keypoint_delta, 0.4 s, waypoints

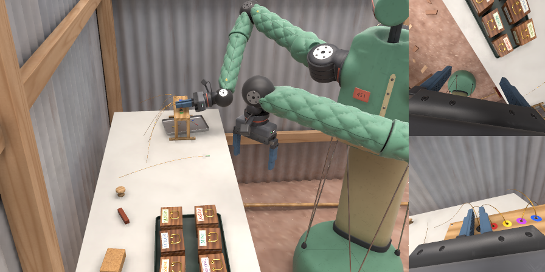R -116 798 1724, -99 14 -8, -8 0 100, 12. L 146 648 1033, 0 100 0, -76 0 65, 110. Camera 1740, 0 49 87, 100 0 0

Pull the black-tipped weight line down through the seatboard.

R487489499499500500499500500 L500500500499500499499501499
